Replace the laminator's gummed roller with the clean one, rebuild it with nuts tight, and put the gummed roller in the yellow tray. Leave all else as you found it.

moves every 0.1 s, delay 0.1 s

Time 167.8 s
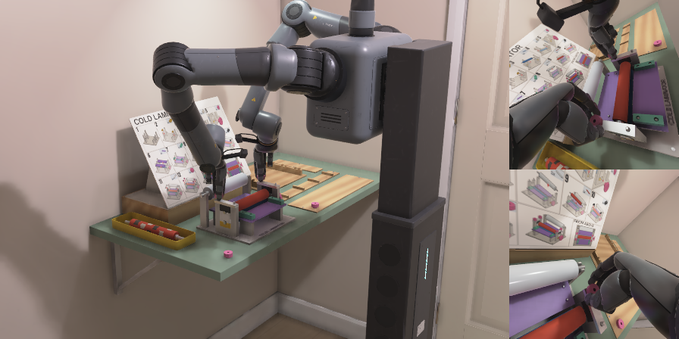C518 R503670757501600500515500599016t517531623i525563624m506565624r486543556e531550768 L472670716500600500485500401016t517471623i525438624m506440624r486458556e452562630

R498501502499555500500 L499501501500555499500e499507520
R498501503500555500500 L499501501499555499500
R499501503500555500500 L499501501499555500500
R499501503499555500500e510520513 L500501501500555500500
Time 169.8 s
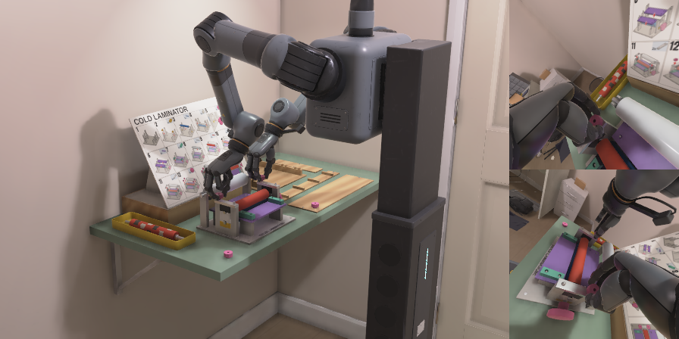C518 R504670757501600499410500457016t516531623i525563624m506565624r486543556e581561797 L472670716501600500590500543016t516471623i525438624m506439624r486458556e474548687

R499500498500555501500e495501500 L501500499500555500500
R500501499500551500500e502520502 L501500500500551499500
R502499500501532499500t504521493i499492498e504519501 L501498500500532500500
R502498500501512499500 L501497499500512500500
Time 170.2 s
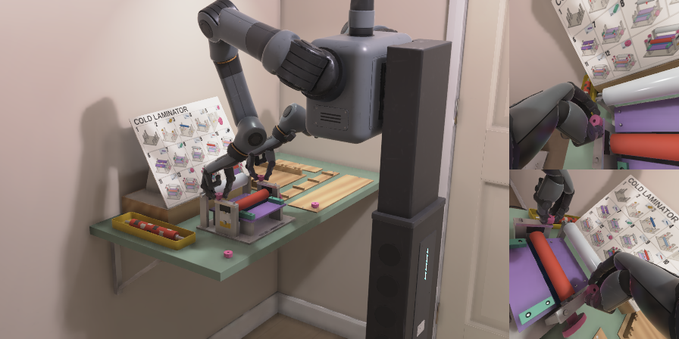C518 R504670757501600499403501523016t517531624i525563624m506565624r486543556e580565797 L472670716501600500597499477016t516471623i525438624m506439624r486458556e476541687

R501498501 L501497500
hold
R501498500
hold
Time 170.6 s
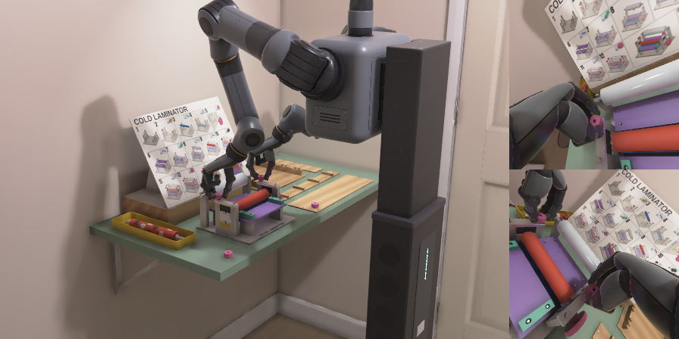C518 R504670757501600499403501525016t518531624i525564625m506565624r486543556e580565798 L472670716501600499597499475016t516471623i525438624m506439624r486458556e476540687

R501498500 Lt502481494m500508497
hold
Rt501515495i499492497m500492496 Lt502486496i499509497m500506497
R500499500500499500500t500505499i500497499m500497499 L501498499500499500500t500495499i500503499m500502499
R499499501500498500500t500499500i500501500m500501500 L501498499500498500500t500501500i500499500m500499500
R500498502500496500500t500499500i500502500 L501498499500496500500i500499500m500499500
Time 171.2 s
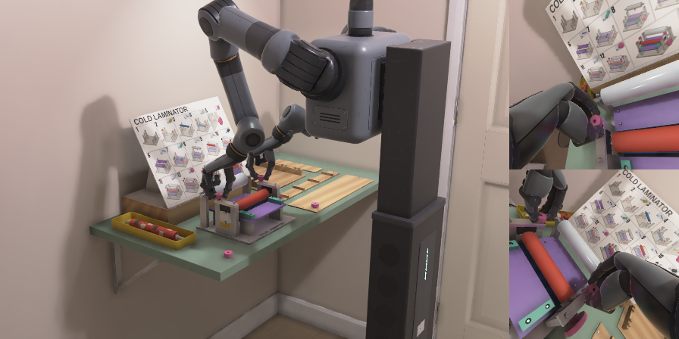C518 R503670757501600499403501524019t518529624i525564625m506565624r486543556e580565798 L472670716501600499597499476019t516473623i525436624m506438625r486458556e476540687

R501497502500491500500t500499499i500502500m500502500 L501497499500490500500t500502500i500499500m500498500
R501498501500473500500t500499500i500502500m500503500 L501498500500473500500t500502500i500498500m500498500
R500499501500455500500t500495500i500505500m500506500r500499502 L500499500500456500500t500505500i501495500m500493500r500501502
R500499501500447500500t499493500i501505500r500499505 L499500500499447500500i501494500m500493500r500501505
